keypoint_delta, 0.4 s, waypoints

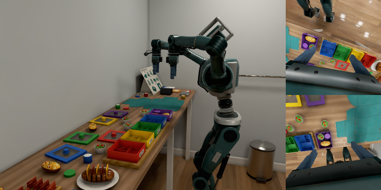R 98 227 1743, 0 100 0, 24 0 97, 110. L 184 206 1409, 0 100 0, -24 0 -97, 110. Base. Camera 553, 0 23 97, 100 1 0

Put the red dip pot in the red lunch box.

R500500500 L500500500 B500441477
